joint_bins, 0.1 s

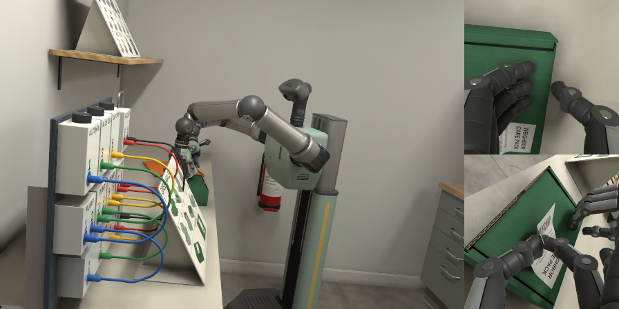R joints 98 65 -95 120 -36 27 111, 490 -84 970, 8 83 -56, 62 40 68, 0, tips 0 -7 144, 23 86 142, 0 3 146, -23 77 145. L joints 123 8 -120 82 -69 32 -21, 588 43 941, 6 0 -100, 100 -7 6, 19, tips 0 20 145, 23 -17 146, 0 -17 146, -23 -17 146. Torso joints 607. Base. Camera 913 1725 1451, -31 -93 -21, -95 29 13

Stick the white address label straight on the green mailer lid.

128 130 129 130 130 125 127 1 128 128 128 128 128 128 128 128 128 128 128 128 128 128 128 128 128 128 128 49 128 128 128 128 127 128 128 128 128 128 128 128 128 128 128 128
